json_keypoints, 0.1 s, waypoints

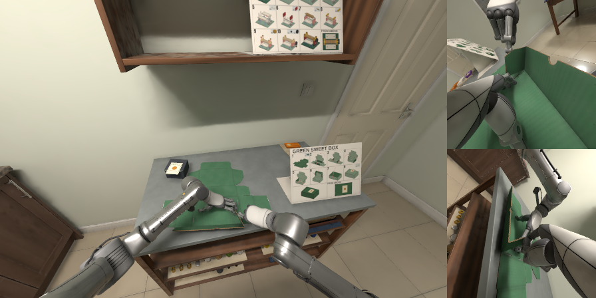R 493 -140 75, 49 -9 -87, 40 91 14, 0, tips 27 86 101, 20 104 135, 5 43 71, -11 41 63. L 566 15 -5, 2 -1 -100, 1 100 -1, 104, tips 6 40 114, 27 -138 115, 6 -141 113, -12 -143 108. Base. Camera 137 -7 717, 81 -2 -59, -3 -100 0
{"right": {"points": [434.5, -129.9, 179.1, 489.4, -149.5, 73.7, 497.4, -131.4, 76.5], "thumb": [27.4, 85.9, 101.3], "index": [20.1, 104.3, 134.7], "middle": [5.4, 43.1, 70.5], "ring": [-11.0, 40.5, 62.9]}, "left": {"points": [564.4, 15.6, 115.0, 567.1, 76.8, -5.3, 565.4, -46.9, -4.6], "thumb": [5.7, 39.6, 114.3], "index": [27.2, -138.4, 115.0], "middle": [5.8, -140.7, 113.1], "ring": [-11.5, -143.4, 108.3]}, "base": [0.0, 0.0, 0.000]}

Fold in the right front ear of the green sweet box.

{"right": {"points": [419.1, -123.2, 182.4, 475.1, -141.2, 77.3, 482.9, -123.0, 80.3], "thumb": [27.8, 85.5, 101.6], "index": [33.5, 125.8, 128.4], "middle": [6.3, 42.9, 69.9], "ring": [-10.9, 40.6, 62.8]}, "left": {"points": [565.3, 15.3, 105.3, 565.2, 76.9, -14.8, 564.7, -46.8, -14.5], "thumb": [5.7, 36.7, 116.2], "index": [24.2, -143.4, 111.3], "middle": [7.6, -132.0, 117.9], "ring": [-11.5, -143.6, 108.0]}, "base": [-0.5, -0.5, 0.001]}
